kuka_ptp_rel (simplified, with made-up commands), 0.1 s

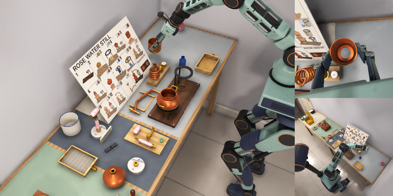R joints -7 51 -24 85 67 29 108, 741 -60 126, 53 11 -84, 21 -98 1, 75. Torso joints 343. Base. Camera 108 1176 1167, 33 -59 -74, -88 -48 -1

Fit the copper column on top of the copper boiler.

PTP_REL {A1 -1.25, A2 -2.99, A3 -0.03, A4 2.94, A5 -0.97, A6 0.37, A7 -0.86}
GRIP(65.5)
